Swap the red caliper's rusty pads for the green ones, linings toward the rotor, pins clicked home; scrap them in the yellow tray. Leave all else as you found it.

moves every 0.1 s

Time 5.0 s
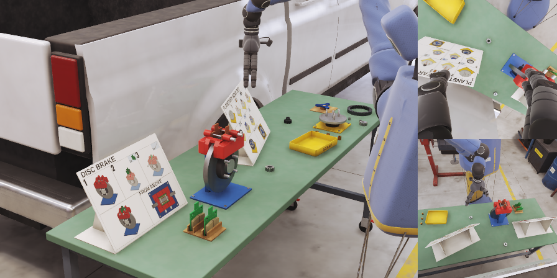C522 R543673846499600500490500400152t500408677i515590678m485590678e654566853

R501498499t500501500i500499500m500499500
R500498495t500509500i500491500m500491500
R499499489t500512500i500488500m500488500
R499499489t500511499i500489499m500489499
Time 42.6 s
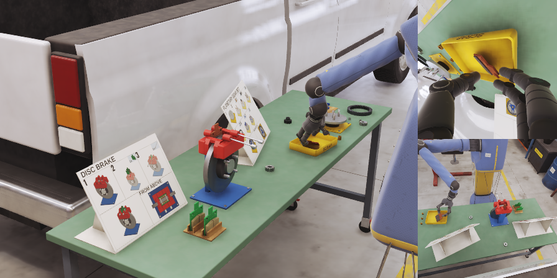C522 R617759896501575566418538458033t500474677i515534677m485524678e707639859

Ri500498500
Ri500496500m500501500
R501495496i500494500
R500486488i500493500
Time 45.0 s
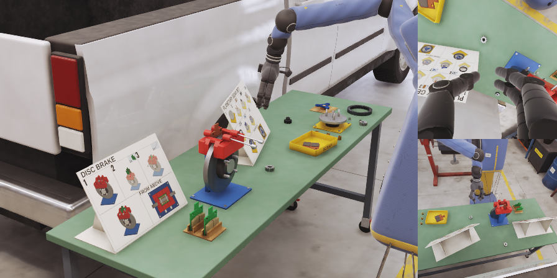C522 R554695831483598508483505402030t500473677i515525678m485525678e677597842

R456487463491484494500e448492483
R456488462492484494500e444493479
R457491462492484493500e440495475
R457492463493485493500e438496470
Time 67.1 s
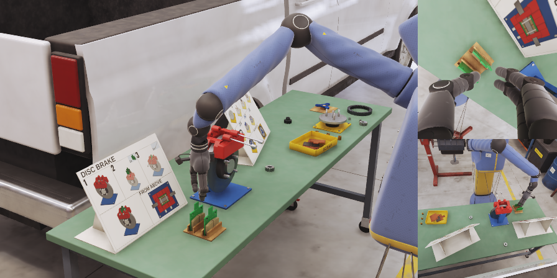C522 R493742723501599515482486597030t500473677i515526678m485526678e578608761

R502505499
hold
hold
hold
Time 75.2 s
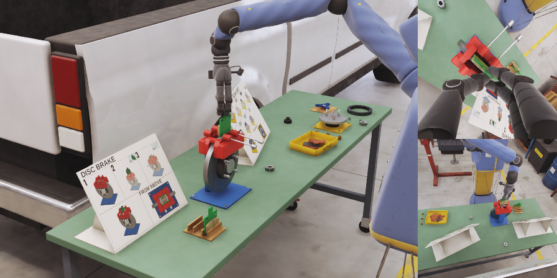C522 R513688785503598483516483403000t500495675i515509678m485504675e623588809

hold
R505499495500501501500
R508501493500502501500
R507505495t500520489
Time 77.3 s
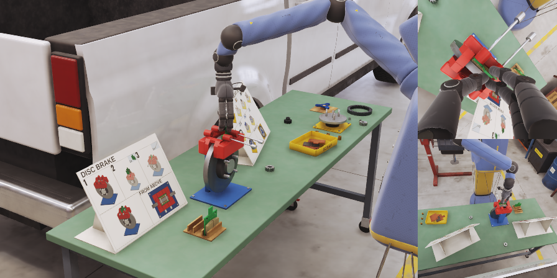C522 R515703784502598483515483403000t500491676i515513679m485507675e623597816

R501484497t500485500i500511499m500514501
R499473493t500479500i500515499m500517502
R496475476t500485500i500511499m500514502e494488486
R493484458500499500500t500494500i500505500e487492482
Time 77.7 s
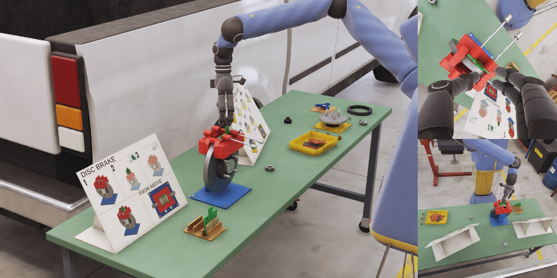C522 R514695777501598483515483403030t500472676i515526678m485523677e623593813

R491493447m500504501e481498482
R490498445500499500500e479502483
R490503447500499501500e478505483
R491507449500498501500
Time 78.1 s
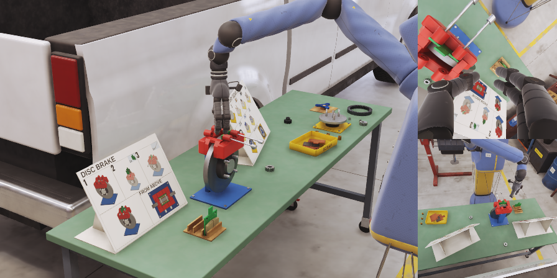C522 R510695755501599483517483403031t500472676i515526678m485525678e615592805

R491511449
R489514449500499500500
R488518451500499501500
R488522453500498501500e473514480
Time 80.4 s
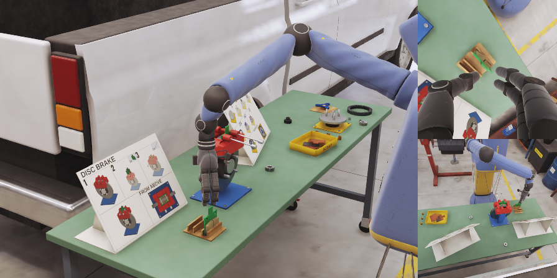C522 R498742712501599484521484403031t500472676i515526678m485525678e583621787

hold
hold
hold
R502510499501500501500t500504500i500496500m500495500
R503521500502501502500e496510500
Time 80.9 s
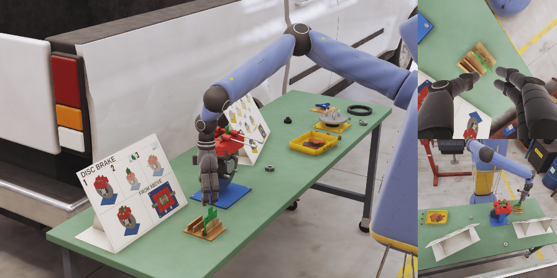C522 R498742713501599484521484403031t500473676i515526678m485525678e583622787

R503524500i500495500m500495500
R501519499t500504500i500496500m500495500
R501511499i500496500m500495500
Rt500504500i500495500m500495500
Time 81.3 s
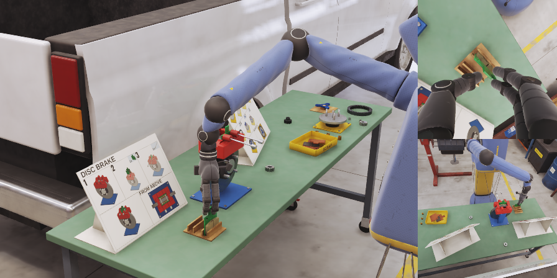C522 R499752713499599486520486403018t500478676i515520678m485518678e582626787

Rt500504501m500495500
Ri500495500m500495500
Rt500504500i500495500m500495500
Rt500505500i500495500m500495500
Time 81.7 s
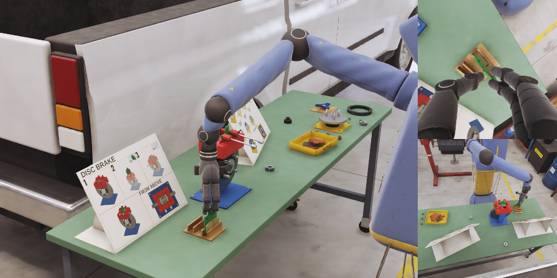C522 R499752713499599486520486403008t500483677i515514678m485512678e582626788

Rt500505500i500495500m500495500
Rt500505500i500495500m500496500
Rt500505500i500495500
Rt500503499i500498499m500498499
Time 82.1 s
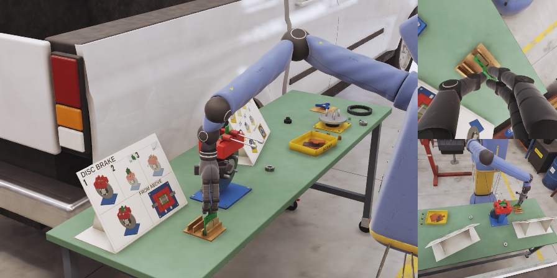C522 R499752713499599486520486403000t500488677i515510678m485508678e582626788

Rt500511495i500492496m500491496
Rt500520489i500484492m500484492
Rt500524486i500480490m500482491
R500499498t500522487i500480490
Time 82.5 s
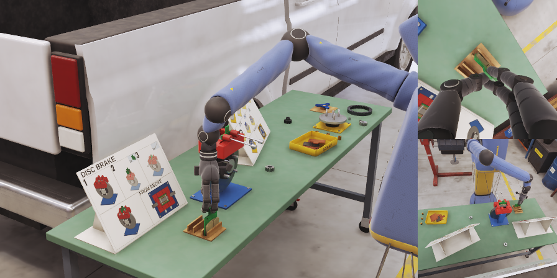C522 R499752713499599486520486403000t500493675i515508677m485502676e582626788

R500500499t500522488i500479490m500484492
hold
R500498499
R500490498
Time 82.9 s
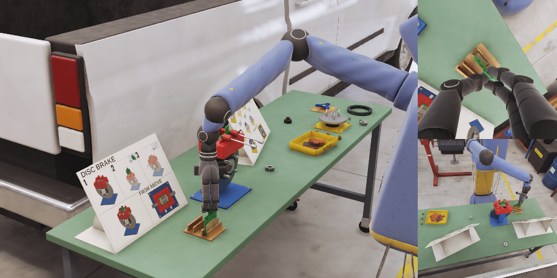C522 R499752713499599486520486403000t500493675i515508677m485501676e582627787

R500480498
R500469498
R501462498
R500455498e508474495
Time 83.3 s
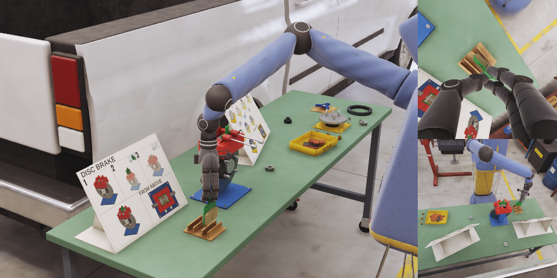C522 R499739712498599486520486403000t500493675i515508678m485501676e584620788

R500455499e508473493
R500460499
R500470499
R500484499
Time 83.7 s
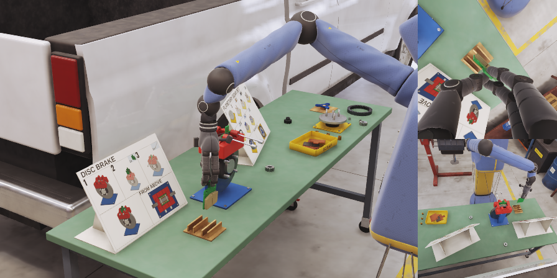C522 R499725713498599486520486403000t500493675i515508678m485501676e588611786

R500494499
hold
Ri500479489
R501496500
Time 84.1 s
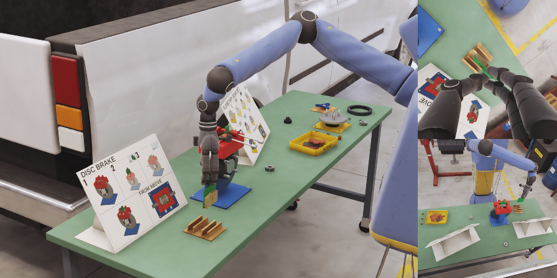C522 R499725713499599486520486403000t500493675i515508678m485501676e588610786

R501485507
R502472515
R503461521500501499500
R504454525499501499500e518476506
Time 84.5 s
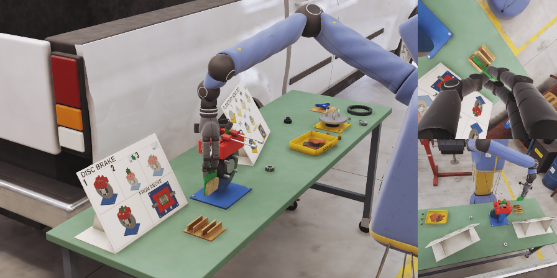C522 R499715718499599486520486403000t500493675i515508678m485501676e592605788

R503451527499501499500e519475506
R503451528499501499500e518476504
R503455529499501498500e517478503
R503457533e517479502
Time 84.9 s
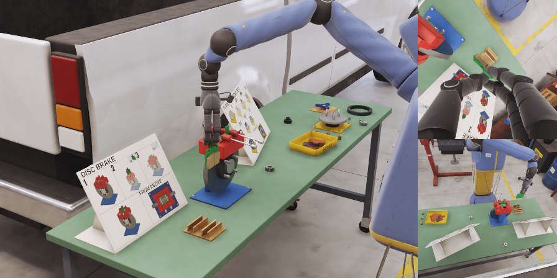C522 R501696731500599484518484403000t500493675i515508678m485501676e602594792

R504461538500501498500e517482504
R505466542e516485504
R505472544499501499500e515487505
R505476548499501499500i500478489
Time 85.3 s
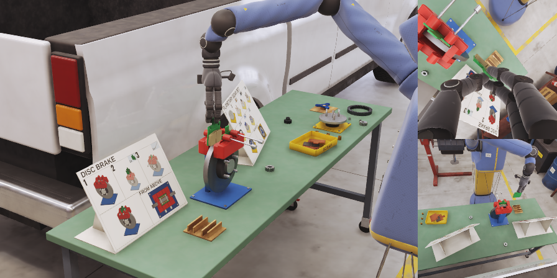C522 R503682749501598482517482403000t500493675i515508678m485501676e610586795

R506482550500501499500
R505487550
R506493550
R506499551500500499500
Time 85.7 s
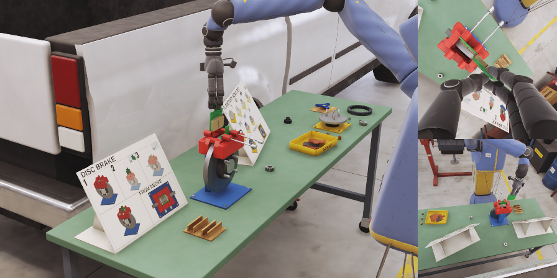C522 R506677774501598482516482403000t500493675i515507678m485501676e617584800

R506508547e503505509
R505516540e501508509
R503522524
R502523509
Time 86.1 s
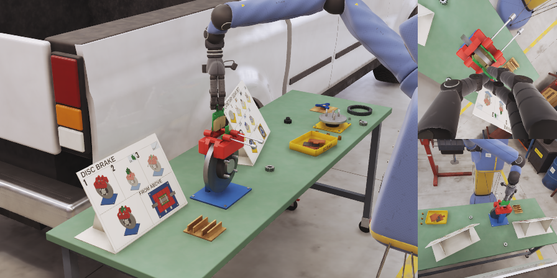C522 R507685788502598481516481403000t500493675i515507678m485501676e619587805

R501514500t500521489i500478488
hold
R501498497
hold
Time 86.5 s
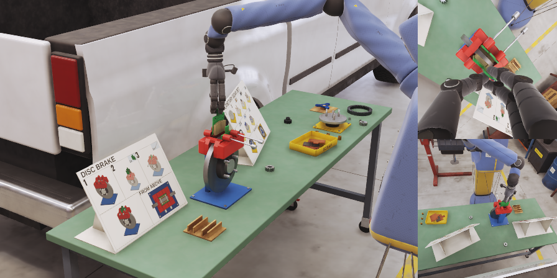C522 R507687788502598481516481403000t500492675i515507678m485501676e619589807

hold
R500498499
hold
hold
hold
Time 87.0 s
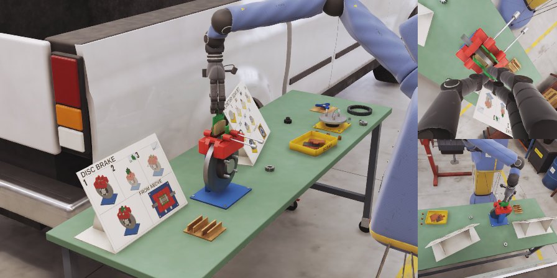C522 R507687788502598481516481403000t500493675i515507678m485501676e619589807

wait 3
Ri500477487
hold
hold
R497499501500501499500
R493501504500501498500
R494506504
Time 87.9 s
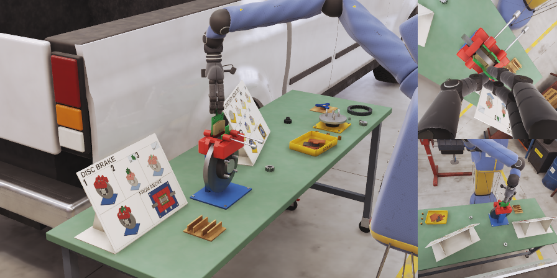C522 R506688790503598481515481403000t500492675i515507678m485501676e616590805

R498510501500500499500
R501513500
R502516499
R502519498
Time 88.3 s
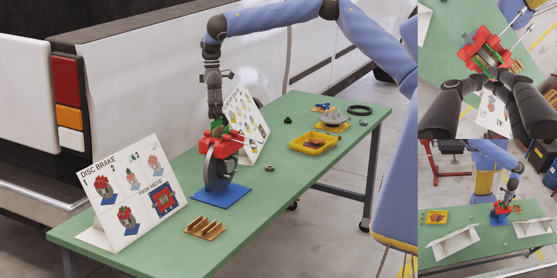C522 R505693790504598481514480403000t500492675i515507678m485501676e615594807

R501521497
R501519497
R501514498
R501506498
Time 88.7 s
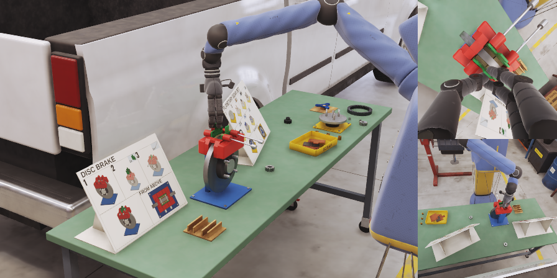C522 R506703790504598481514481403000t500492675i515507678m485501676e614599810

hold
R501498499
hold
R501499499t500516492i500482490m500488494
Rt500505498i500494497m500496498
R501498499t500499500i500501500m500501500
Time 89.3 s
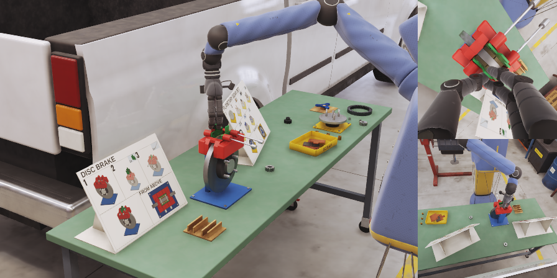C522 R506704790504598481514481403000t500492675i515508678m485501676e614599810

Rt500498500i500502500m500502500
R500498499t500497500i500503500m500503500
R500497498t500496500i500503500m500504500
R501495498t500486500i500512499m500516501
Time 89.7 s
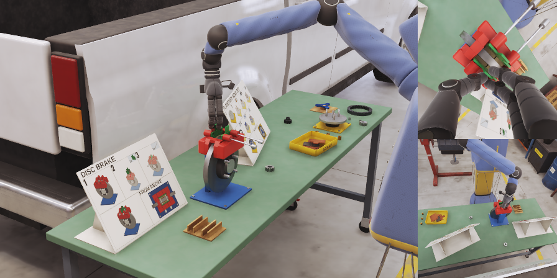C522 R506703790504598481514481403000t500489675i515512678m485505676e614599810

R501484497t500479501i500515500m500519502e499493493
R504474496500502500500t500487501i500512500m500517502e503486492
R516475487502507500500t500496501
R530485479505511500500
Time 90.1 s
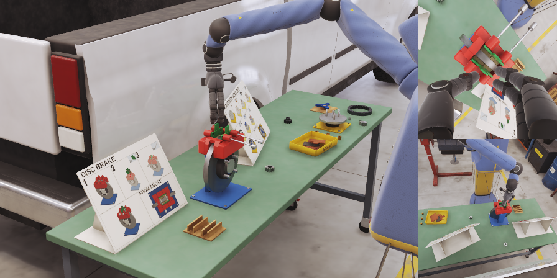C522 R508696788503598482510482402030t500472677i515525678m485524678e618593810

R539493475506514500500t500501500
R541498474506515500500
R541501472506515500500e523497515
R541501471505514499500e520496511
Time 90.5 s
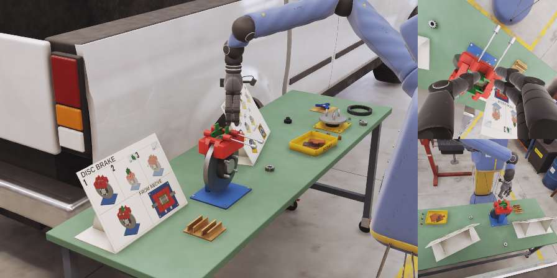C522 R525695778499600491489491401030t500473677i515526678m485525678e630591818

R542501470504512499500e519488504
R542502471504510499500e519482499
R543502471503509498500e516485499
R541502473503509498500e512494502
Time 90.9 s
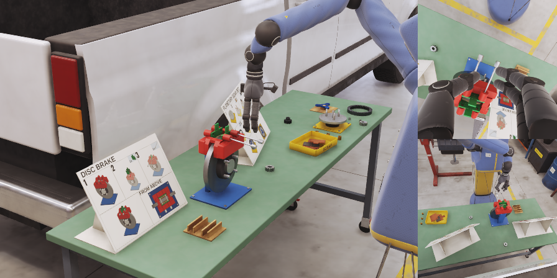C522 R543696766499600498473498404030t500473677i515526678m485525678e639584818

R534502478502508499500e509498503
R525501483501505499500
R514500489500503498500
hold
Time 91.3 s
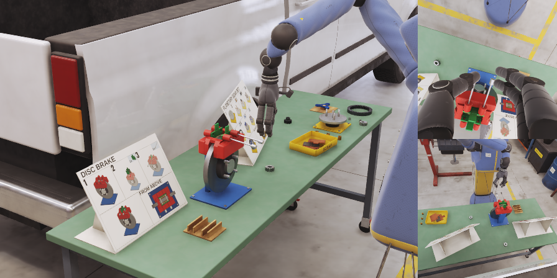C522 R554697760499600501465500407030t500473677i515526678m485525678e642583819

R500499498500500499500
hold
hold
hold
R501513498
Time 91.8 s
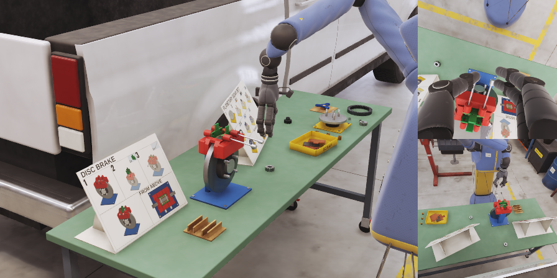C522 R554697759500600500464501407030t500473677i515526678m485525678e642583819

R501528499
R499535500
R495530502e489518507
R490517505e492511503
